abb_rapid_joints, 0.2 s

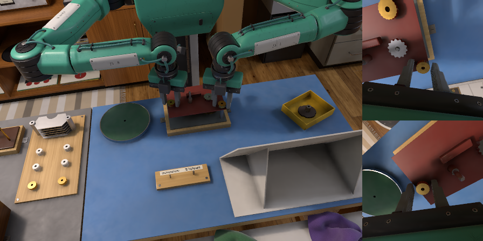R joints 87 32 -87 119 88 -92 110, 465 -79 98, 0 0 -100, 39 92 0, 34. L joints 92 32 -92 113 90 -88 -122, 502 81 98, 0 0 -100, 39 92 0, 34. Torso joints 590. Base. Camera 1146 -76 784, -65 2 -76, 12 99 -7
T_ROB_R: MoveAbsJ [87.2,32.2,-87.3,119.0,88.4,-92.4,109.9], vmax, fine, tool0;
T_ROB_R: g_MoveTo 34.3;
T_ROB_L: MoveAbsJ [91.6,31.6,-92.2,112.9,90.5,-88.5,-121.8], vmax, fine, tool0;
T_ROB_L: g_MoveTo 33.9;
Set_torso [590.3];
Set_base [0.0,0.0,0.0];

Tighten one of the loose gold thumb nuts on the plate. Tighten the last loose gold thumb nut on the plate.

T_ROB_R: MoveAbsJ [87.5,32.2,-87.1,118.8,88.7,-92.6,79.7], vmax, fine, tool0;
T_ROB_L: MoveAbsJ [92.7,31.6,-92.8,112.7,91.4,-88.0,-91.9], vmax, fine, tool0;
Set_torso [586.9];
Set_base [0.1,0.0,0.0];
